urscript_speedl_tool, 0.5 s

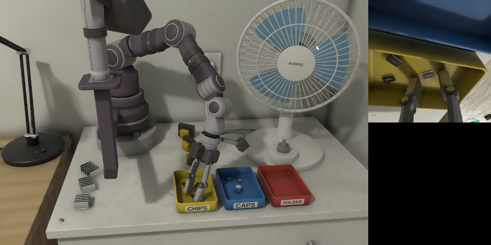R 20 460 599, -27 94 -20, 60 0 -80, 23. Camera 1263, 0 44 90, 100 0 0

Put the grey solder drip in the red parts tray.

speedl(in_tool([-0.044, -0.059, -0.131, 0.09, 0.11, 0.29]), a=5)
rq_move(191)
